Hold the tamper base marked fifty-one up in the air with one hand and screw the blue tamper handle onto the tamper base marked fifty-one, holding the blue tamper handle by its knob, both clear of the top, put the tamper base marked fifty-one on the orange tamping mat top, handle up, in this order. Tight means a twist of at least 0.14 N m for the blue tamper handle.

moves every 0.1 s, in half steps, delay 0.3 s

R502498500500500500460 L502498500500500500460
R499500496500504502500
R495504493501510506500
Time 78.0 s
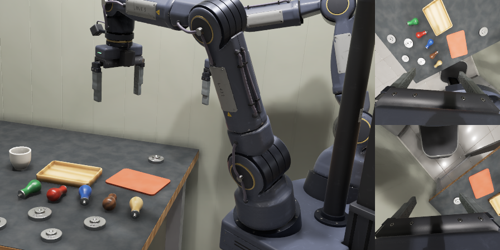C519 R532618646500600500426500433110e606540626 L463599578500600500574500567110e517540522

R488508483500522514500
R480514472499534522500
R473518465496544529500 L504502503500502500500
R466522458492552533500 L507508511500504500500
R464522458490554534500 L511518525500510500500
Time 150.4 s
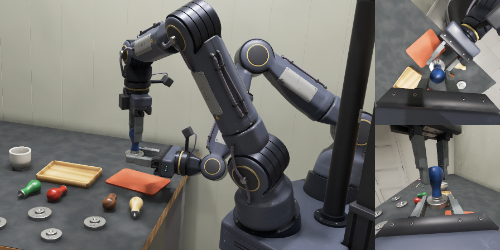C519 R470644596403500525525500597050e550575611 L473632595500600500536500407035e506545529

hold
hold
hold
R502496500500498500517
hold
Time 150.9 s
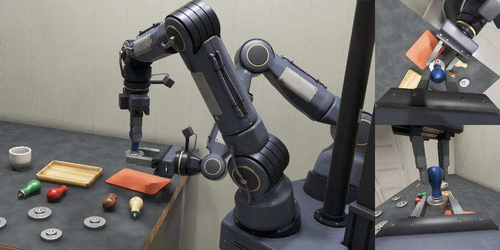C519 R470644596403500524524500597050e550575611 L473632595501600500527500404035e505545529

hold
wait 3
R508500499
R518500496
R531500492
R547498486
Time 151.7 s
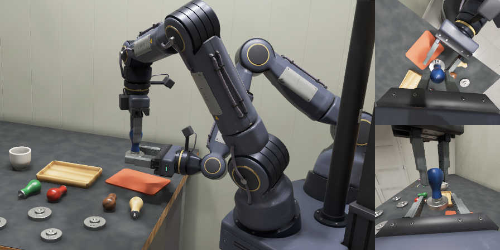C519 R470644596403500524524500597067e550575611 L473633595501600500526500403035e505545529

R558498484 L503500506
R564498484 L506508511
R555498487e502494488 L507522525e478514519
R539498491 L511540537500500502500e468520532
R524498495 L512556549
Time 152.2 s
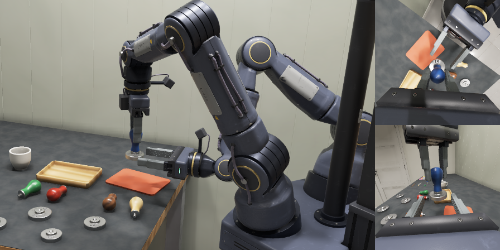C519 R480644593403500523523500597067e551574611 L473633595501600500526500404035e505545529

L515568555
L513568551
L511564541
L507548525
L506534515
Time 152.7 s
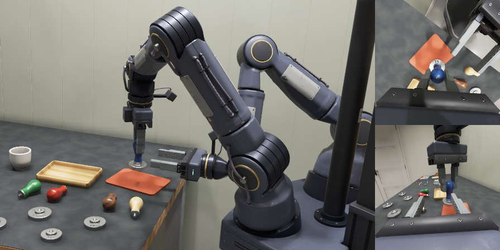C519 R487644591403500524524500597067e552572609 L476647606500600500526500403035e497550538

L505520507
L502512502
L502508498
L502504498
hold
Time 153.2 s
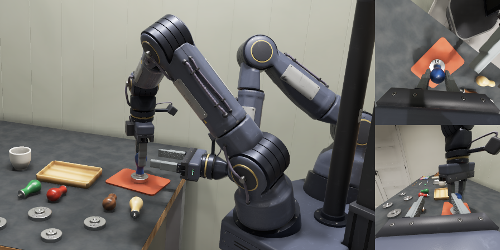C519 R487644591403500524524500597067e552572609 L477657611500600500526500404035e492556547

hold
L504500499500500500510
L504500499500500500508
hold
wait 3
L502492500500500500527
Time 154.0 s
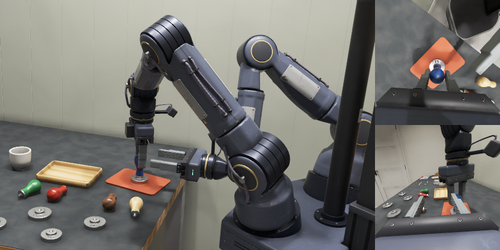C519 R487644591403500524524500597067e552573609 L477658611500600500526500403044e492556547

L502480500
L502458500
L502434500
L502418500
L504416499
